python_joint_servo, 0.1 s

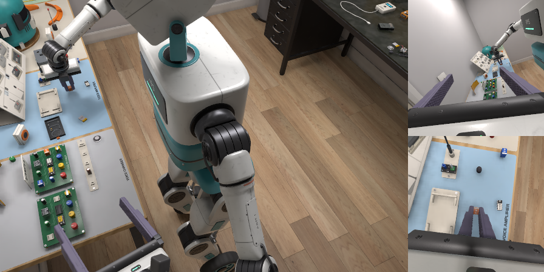R joints 68 81 -90 104 -118 79 120, 378 -530 818, 0 -34 -94, -100 0 0, 14. L joints 1 48 38 110 -46 88 -66, 368 291 1171, 29 -95 -7, -91 -25 -32, 128. Torso joints 370. Base. Camera 294 647 1814, -26 -57 -78, -92 40 2
right.servo_j([1.180, 1.408, -1.566, 1.821, -2.056, 1.379, 2.096])
right.gripper.move(0.014)
left.servo_j([0.021, 0.838, 0.666, 1.918, -0.811, 1.537, -1.147])
left.gripper.move(0.128)
torso.move(0.370)
base.move(0.000, 0.000, 0.000)

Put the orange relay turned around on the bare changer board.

right.servo_j([1.215, 1.440, -1.531, 1.890, -2.047, 1.426, 2.010])
right.gripper.move(0.000)
